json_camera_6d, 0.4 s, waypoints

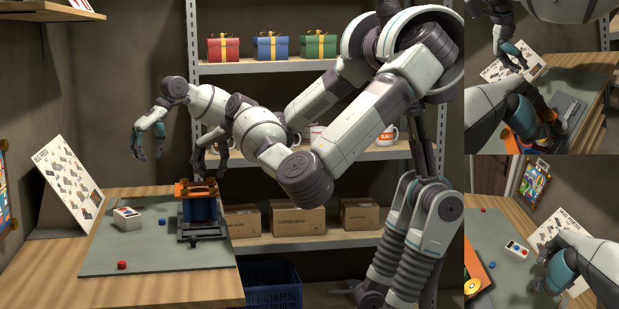R -284 1 1917, 3 98 22, -86 14 -49, 34, tips 21 31 153, 34 85 155, 9 85 155. L -68 58 1859, 0 98 22, 93 8 -36, 39, tips 21 -29 154, 33 -88 155, 9 -88 154. Base. Camera 623, -3 -98 -22
{"right": {"position": [-0.284, 0.001, 1.917], "rotation": [0.506, 0.175, -0.845, -0.862, 0.136, -0.488], "gripper": 0.034, "thumb": [0.021, 0.031, 0.153], "index": [0.034, 0.085, 0.155], "middle": [0.009, 0.085, 0.155]}, "left": {"position": [-0.068, 0.058, 1.859], "rotation": [0.364, -0.207, 0.908, 0.931, 0.079, -0.356], "gripper": 0.039, "thumb": [0.021, -0.029, 0.154], "index": [0.033, -0.088, 0.155], "middle": [0.009, -0.088, 0.154]}, "base": [0.000, 0.000, 0.000]}

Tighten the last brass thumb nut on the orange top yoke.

{"right": {"position": [-0.284, 0.001, 1.916], "rotation": [0.506, 0.174, -0.845, -0.862, 0.136, -0.488], "gripper": 0.034, "thumb": [0.021, 0.031, 0.153], "index": [0.034, 0.085, 0.155], "middle": [0.009, 0.085, 0.155]}, "left": {"position": [-0.068, 0.071, 1.874], "rotation": [0.279, -0.198, 0.940, 0.960, 0.070, -0.270], "gripper": 0.038, "thumb": [0.021, -0.028, 0.154], "index": [0.033, -0.088, 0.155], "middle": [0.009, -0.088, 0.154]}, "base": [0.000, 0.000, 0.000]}
